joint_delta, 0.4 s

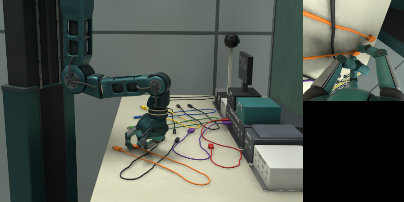R joints -14 -10 107 0 -97 -151, 222 83 9, -62 17 -77, -74 20 64, 32, tips 0 29 107, 19 11 152, -19 11 152. Torso joints 791. Base. Camera 953 -1044 480, -50 83 -23, 86 52 1

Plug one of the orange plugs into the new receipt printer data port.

R499499499499503501482t500500499i485491493m515491492 B500500500
